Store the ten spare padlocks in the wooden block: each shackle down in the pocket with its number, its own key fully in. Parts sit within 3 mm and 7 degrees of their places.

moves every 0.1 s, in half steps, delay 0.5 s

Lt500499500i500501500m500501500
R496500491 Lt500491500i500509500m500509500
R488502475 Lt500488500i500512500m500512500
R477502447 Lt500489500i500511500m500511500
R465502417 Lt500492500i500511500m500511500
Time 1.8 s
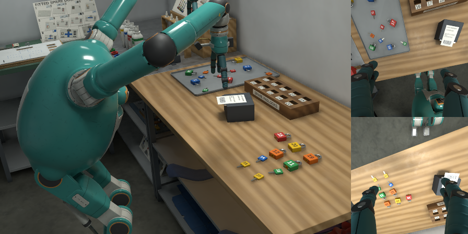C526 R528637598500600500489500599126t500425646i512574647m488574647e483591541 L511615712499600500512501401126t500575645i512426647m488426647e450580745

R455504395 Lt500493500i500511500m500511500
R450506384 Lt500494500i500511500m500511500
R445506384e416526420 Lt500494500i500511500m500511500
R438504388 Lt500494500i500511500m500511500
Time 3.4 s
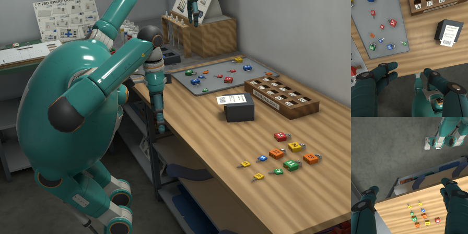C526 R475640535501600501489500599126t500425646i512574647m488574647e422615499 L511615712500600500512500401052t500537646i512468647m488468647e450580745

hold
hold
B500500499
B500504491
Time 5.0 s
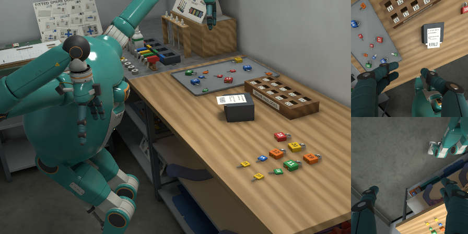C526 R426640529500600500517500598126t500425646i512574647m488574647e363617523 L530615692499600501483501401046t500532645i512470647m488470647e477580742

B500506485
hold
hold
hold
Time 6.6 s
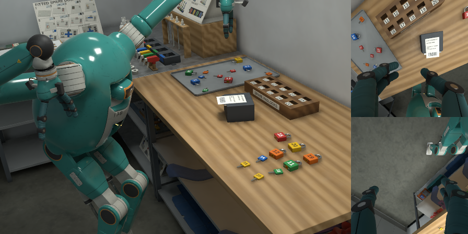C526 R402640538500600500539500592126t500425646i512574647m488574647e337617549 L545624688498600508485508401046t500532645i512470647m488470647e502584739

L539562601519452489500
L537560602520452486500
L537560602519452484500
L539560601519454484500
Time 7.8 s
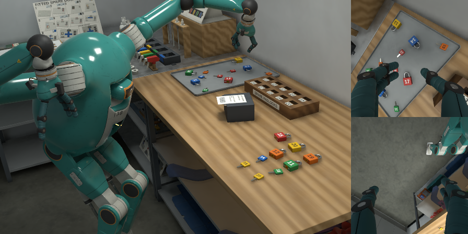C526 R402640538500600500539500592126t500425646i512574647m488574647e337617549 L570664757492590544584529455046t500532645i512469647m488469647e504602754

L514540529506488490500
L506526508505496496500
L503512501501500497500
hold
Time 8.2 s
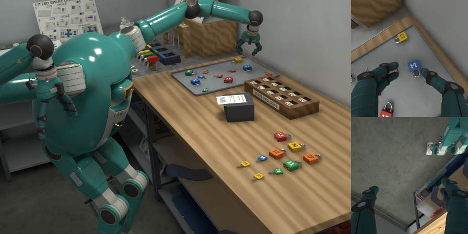C526 R402640538500600500539500592126t500425646i512574647m488574647e337617549 L577678778491584554597519487046t500532645i512469647m488469647e509611751

L500500500
hold
hold
L497506499
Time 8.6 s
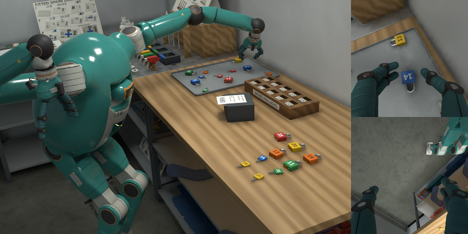C526 R402640538500600500539500592126t500425646i512574647m488574647e337617549 L580685784491582557599514496046t500532645i512469647m488469647e513618748

L494516501500498500500
L489528505
L486536504500498500500
L488538503
L496534502t500496500i500505500m500505500
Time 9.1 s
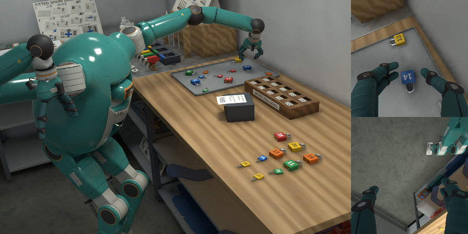C526 R402640538500600500539500592126t500425646i512574647m488574647e337617549 L580685784491582557599513496046t500532645i512469647m488469647e513619748

L500528500t500490500i500506500m500506500
L500518500t500495500
L499508498t500495500i500506500m500506500
L499502498t500499499i500502499m500502499
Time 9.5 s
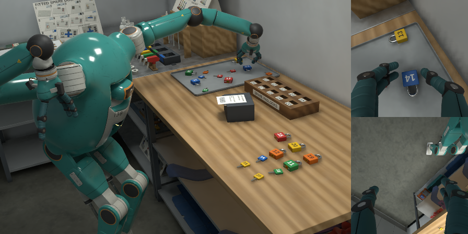C526 R402640538500600500539500592126t500425646i512574647m488574647e338617549 L577692785491582557599513497046t500532645i512469647m488469647e513620749

Lt500497499i500502499m500503499
L500502500
Lt500496499i500502499m500504499
Li500501500
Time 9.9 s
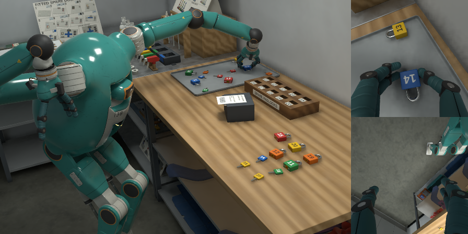C526 R402640538500600500539500592126t500425646i512574647m488574647e338617549 L577697785491582557599513497034t500526645i512476647m488474647e513623749

L500500500i500501500
L500494500
L500484500496500500500
L499466503488500497500t500497500
L500450504479498497500
L499440503473498495500
L502436495475502494500
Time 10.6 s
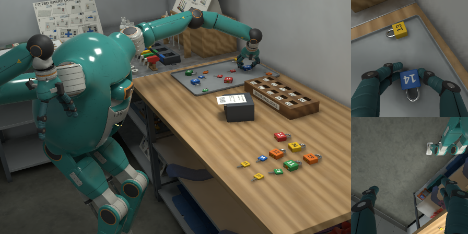C526 R402640538500600500539500592126t500425646i512574647m488574647e337617549 L577697785491582557599513497032t500525645i512478646m488475647e513623749

L509440476481510493500
L515450451490518494500
L522464421496528491500e487468506
L528476400501536488500
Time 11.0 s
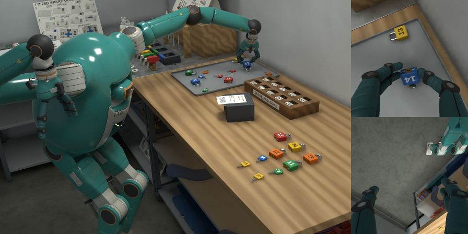C526 R402640538500600500539500592126t500425646i512574647m488574647e337617549 L577687785492590544599510496032t500525646i512479646m488475647e509618754

L531482388503540488500
L532486385506540489500
L534486384507540488500
L533486383509540487500
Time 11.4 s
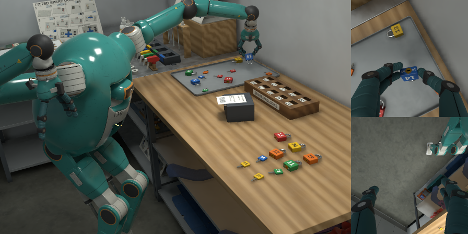C526 R402640538500600500539500592126t500425646i512574647m488574647e337617549 L580677777501593536599505485032t500525646i512479646m488475647e506613757

L531486384511540486500
L533486383514540487500e523484454
L534488384516538486500t500496499i500501500m500505499
L534488384517538485500
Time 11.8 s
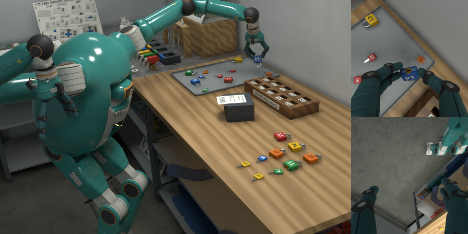C526 R402640538500600500539500592126t500425646i512574647m488574647e337617549 L587673753520591536590497456032t500525646i512479646m488475647e505608755

L532488385520536486500
L532486385523536487500
L534488384524534486500
L535488386524534486500e523500412
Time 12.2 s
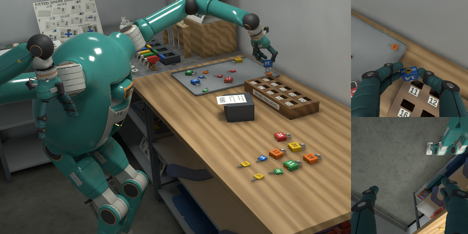C526 R402640538500600500539500592126t500425646i512574647m488574647e337617549 L595670727540584535572494431032t500525646i512479646m488475647e510606747

L532490390526532485500
L528492396526528485500
L523504414521522488500
L518514440515516491500
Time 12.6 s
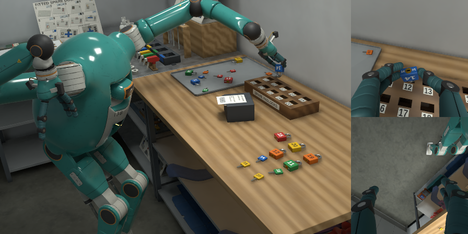C526 R402640538500600500539500592126t500425646i512574647m488574647e337617549 L604667698560572534547502412031t500525646i512479646m488475647e517605728

L510518469509508496500
L503514488
L501508497
L500502500499502498500
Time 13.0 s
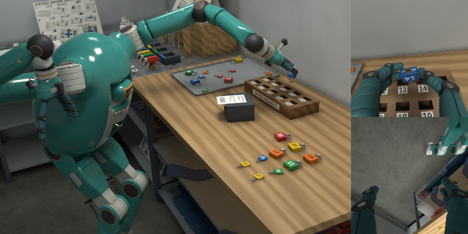C526 R402640538500600500539500592126t500425646i512574647m488574647e337617549 L610665678573560533530515406031t500525646i512480646m488475647e520607713

hold
hold
hold
L501508502505498496500t500495499i500501500m500506499
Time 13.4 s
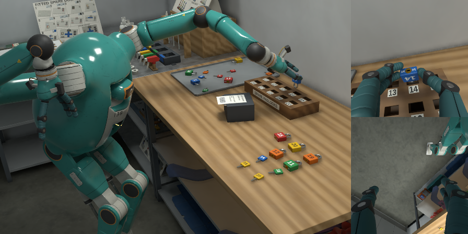C526 R402640538500600500539500592126t500425646i512574647m488574647e337617549 L612668671576557532526519405031t500525646i512480646m488475647e521611705

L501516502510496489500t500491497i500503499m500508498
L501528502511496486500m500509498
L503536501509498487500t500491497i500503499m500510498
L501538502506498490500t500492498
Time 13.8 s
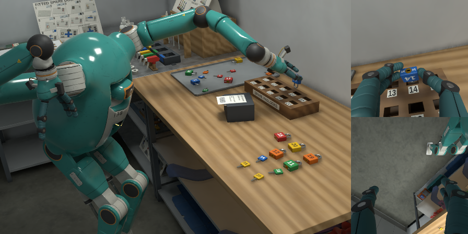C526 R402640538500600500539500592126t500425646i512574647m488574647e337617549 L613668672577556532525519405031t500525646i512480646m488475647e521611705

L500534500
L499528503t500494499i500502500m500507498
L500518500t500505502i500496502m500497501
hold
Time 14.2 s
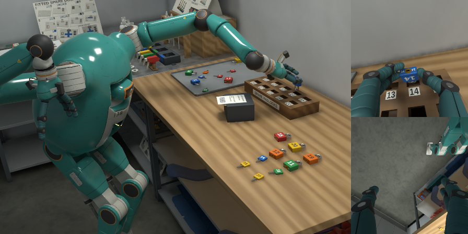C526 R402640538500600500539500592126t500425646i512574647m488574647e337617549 L613673672580548537529523407028t500523645i512482645m488474647e522613702

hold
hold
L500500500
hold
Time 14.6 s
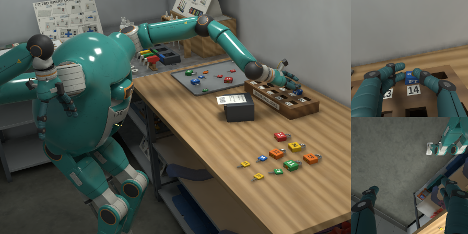C526 R402640538500600500539500592126t500425646i512574647m488574647e337617549 L613680672581544538530524408016t500516644i512483645m488483645e522619700

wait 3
Lt500506500i500495500m500494500
Lt500513500i500488500m500487500
hold
Lt500507500
Lm500497500
hold
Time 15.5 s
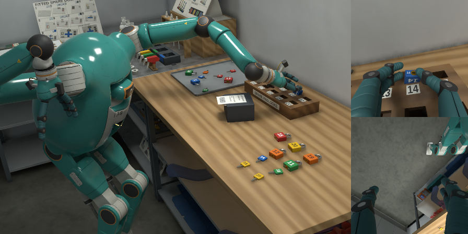C526 R402640538500600500539500592126t500425646i512574647m488574647e337617549 L613680672581544538530524408027t500523645i512478647m488478646e522619699

hold
L504504498
L506510499
L506518499
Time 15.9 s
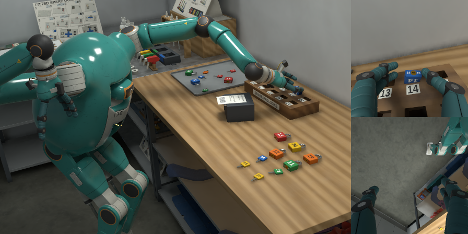C526 R402640538500600500539500592126t500425646i512574647m488574647e337617549 L613680672581544538530524408049t500534645i512468647m488467646e522619699

L506522499
L502522499
L500516500
L497508504
L496502506
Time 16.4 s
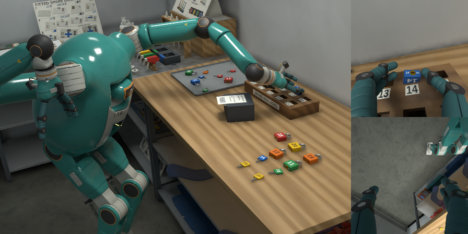C526 R402640538500600500539500592126t500425646i512574647m488574647e337617549 L614681672581544538530524408049t500534645i512467647m488467646e523620699

L497502508
L497502508
L495502509
L497502508
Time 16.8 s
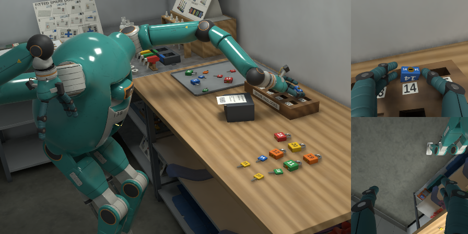C526 R402640538500600500539500592126t500425646i512574647m488574647e337617549 L614685672581544538530524408049t500534645i512467647m488467646e523624698

hold
hold
hold
Lt500498500
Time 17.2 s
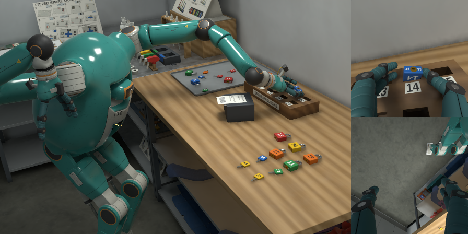C526 R402640538500600500539500592126t500425646i512574647m488574647e337617549 L614685673581544538530523408050t500535645i512467647m488467646e523623699

Lt500497500
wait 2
L499502507t500496500
L499498507
L499496507
L501492506t500495499
L501492506t500494499
L500492504
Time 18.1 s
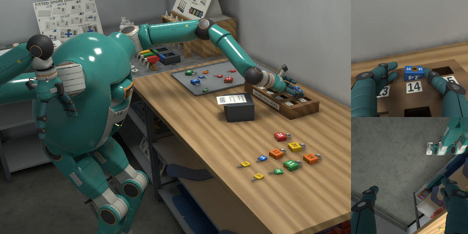C526 R402640538500600500539500592126t500425646i512574647m488574647e337617549 L613685674582544538530523408051t500536646i512467647m488467646e523622700

Lt500494499
hold
hold
hold
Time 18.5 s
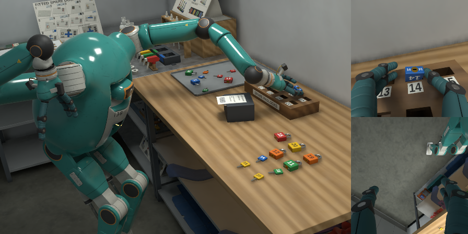C526 R402640538500600500539500592126t500425646i512574647m488574647e337617549 L613684674581544538530523408051t500536646i512467647m488467646e523621701

hold
L501500502t500499500i500509500m500508500
L502500499t500498500i500501500m500501500
L503502496t500495499i500502499m500502499
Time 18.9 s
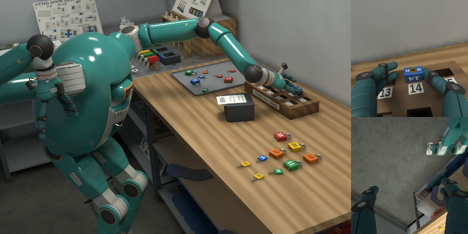C526 R402640538500600500539500592126t500425646i512574647m488574647e337617549 L613683674581544538530523408050t500534645i512467647m488467646e523621701

L504500494t500493499i500501499m500501499
L504500494t500493499
L503500496t500493499i500504500m500504500
L501500497t500494499i500504500m500504500
Li500504500m500504500
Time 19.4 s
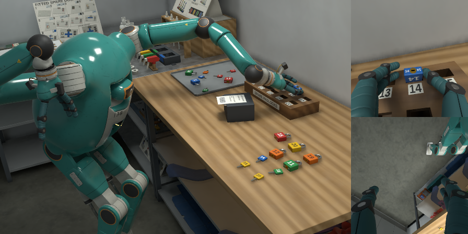C526 R402640538500600500539500592126t500425646i512574647m488574647e337617549 L613683674581544538530524408047t500534645i512471647m488470646e523621700

Lt500495500i500504500m500504500
hold
hold
Lt500495499i500502500m500504500
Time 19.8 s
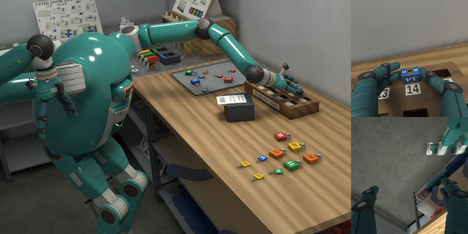C526 R402640538500600500539500592126t500425646i512574647m488574647e337617549 L614683673581544538530524408038t500528645i512473646m488473646e523622699

Lt500494498i500502499
Li500503499m500505499
Lt500494499
L499502503496500497500m500506499
L499506503493502494500
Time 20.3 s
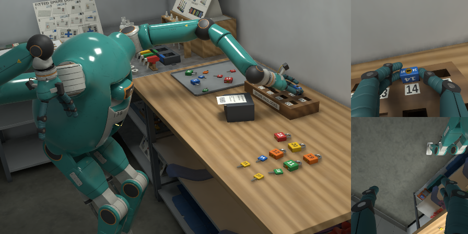C526 R402640538500600500539500592126t500425646i512574647m488574647e337617549 L614683673581544538530524408032t500526645i512478646m488475646e523622699

L499508503495502494500
L499508503t500494498i500501500
L500506500
L500506500
